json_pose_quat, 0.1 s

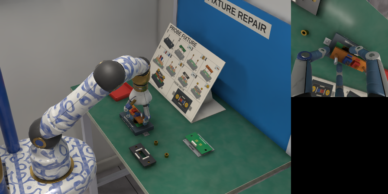R 459 125 61, -1 0 -100, -14 99 0, 58, tips 0 -37 147, 32 19 147, -32 18 147. Base. Camera -8 -1093 1131, 30 75 -60, 93 -37 0
{"arm": {"position": [0.459, 0.125, 0.061], "rotation": [0.005, 0.069, -0.998, -0.002], "gripper": 0.058, "thumb": [0.000, -0.037, 0.147], "index": [0.032, 0.019, 0.147], "middle": [-0.032, 0.018, 0.147]}, "base": [0.000, 0.000, 0.000]}

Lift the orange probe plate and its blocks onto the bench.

{"arm": {"position": [0.459, 0.125, 0.057], "rotation": [0.003, 0.069, -0.998, -0.002], "middle": [-0.033, 0.018, 0.147]}}
